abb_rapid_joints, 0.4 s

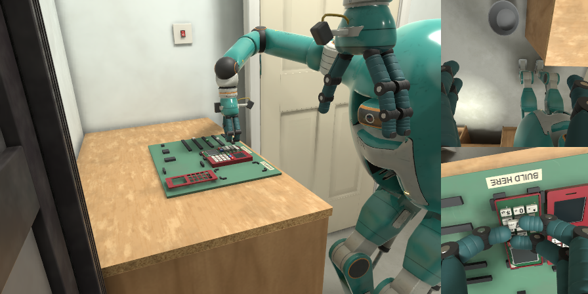R joints 112 95 -92 121 -81 71 143, 434 -306 44, 0 6 -100, 7 100 6, 3, tips 0 -13 129, 12 12 131, -12 2 129. L joints 137 84 -81 117 -61 98 -26, 414 217 243, 0 0 -100, 0 -100 0, 126, tips 0 75 145, 12 -74 147, -12 -74 147. Torso joints 384. Base. Camera 735 570 354, -27 -90 -33, -95 31 -5
T_ROB_R: MoveAbsJ [112.2,94.6,-92.3,121.1,-81.3,71.3,142.9], vmax, fine, tool0;
T_ROB_R: g_MoveTo 2.7;
T_ROB_R: Set_thumb [0.0,-12.5,129.2];
T_ROB_R: Set_index [11.5,12.4,131.0];
T_ROB_R: Set_middle [-11.5,2.1,129.1];
T_ROB_L: MoveAbsJ [137.0,83.9,-80.8,116.7,-60.9,97.6,-25.6], vmax, fine, tool0;
T_ROB_L: g_MoveTo 126.1;
T_ROB_L: Set_thumb [0.0,75.1,145.4];
T_ROB_L: Set_index [11.5,-74.1,146.5];
T_ROB_L: Set_middle [-11.5,-74.1,146.5];
Set_torso [384.0];
Set_base [0.0,0.0,0.0];

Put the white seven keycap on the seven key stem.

T_ROB_R: MoveAbsJ [111.6,89.8,-93.0,121.2,-83.5,69.3,147.6], vmax, fine, tool0;
T_ROB_R: g_MoveTo 0.0;
T_ROB_R: Set_thumb [0.0,-10.2,127.6];
T_ROB_R: Set_index [11.5,8.8,128.9];
T_ROB_R: Set_middle [-11.5,2.5,128.7];
T_ROB_L: MoveAbsJ [136.9,83.9,-80.8,116.8,-60.9,97.4,-25.7], vmax, fine, tool0;
